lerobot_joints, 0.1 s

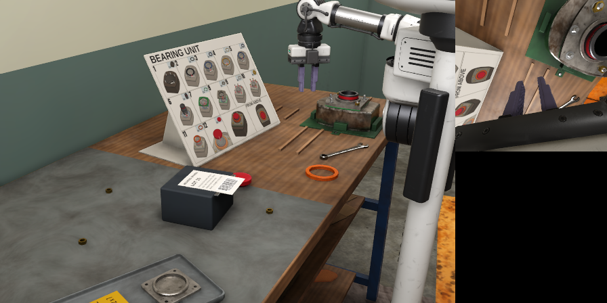R joints 71 102 -81 90 -78 100 53, 727 -231 980, -1 -1 -100, -54 -84 1, 24. Torso joints 581. Base. Camera -245 845 1360, 72 -58 -38, -63 -78 0
{"j1.pos": 71.4, "j2.pos": 101.9, "j3.pos": -80.9, "j4.pos": 90.1, "j5.pos": -78.2, "j6.pos": 99.5, "j7.pos": 53.0, "grip.pos": 22, "t1.pos": 580.6, "forward.pos": 0.0, "left.pos": 0.0, "turn_left.pos": 0.0}

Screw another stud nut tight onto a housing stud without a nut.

{"j1.pos": 69.4, "j2.pos": 101.8, "j3.pos": -79.9, "j4.pos": 94.9, "j5.pos": -77.3, "j6.pos": 99.1, "j7.pos": 50.0, "grip.pos": 22, "t1.pos": 580.6, "forward.pos": -0.1, "left.pos": -0.2, "turn_left.pos": 0.0}
